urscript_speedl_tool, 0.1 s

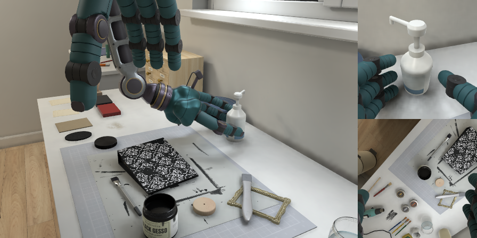R -80 112 469, 0 100 0, 32 0 95, 202, tips 0 -119 232, 37 116 235, 0 116 235, -37 116 235. L 171 406 924, 89 42 16, 18 -1 -98, 86, tips 0 59 232, 37 -55 234, 0 -55 234, -37 -55 234. Camera 465, 0 39 92, 100 0 0

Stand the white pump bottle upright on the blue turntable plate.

speedl(in_tool([0.000, 0.000, 0.000, 0.00, 0.00, 0.00]), a=5) # right
rq_move(0) # right
set_thumb([0.000, 0.000, 0.000]) # right
set_index([0.000, 0.000, 0.000]) # right
set_middle([0.000, 0.000, 0.000]) # right
set_ring([0.000, 0.000, 0.000]) # right
speedl(in_tool([0.015, -0.002, 0.049, 0.00, 0.00, 0.00]), a=5) # left
rq_move(162) # left
set_thumb([0.000, -0.052, 0.000]) # left
set_index([0.000, 0.052, 0.000]) # left
set_middle([0.000, 0.052, 0.000]) # left
set_ring([0.000, 0.052, 0.000]) # left
